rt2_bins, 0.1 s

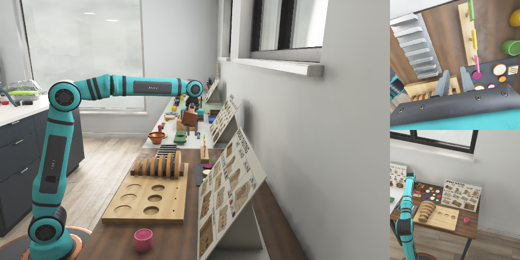R 750 -18 146, 0 -1 -100, 93 -36 0, 26. Base. Camera 318 -1196 520, 34 90 -27, 94 -35 1

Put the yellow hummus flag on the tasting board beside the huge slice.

0 141 132 128 128 128 128 195 128 128 128
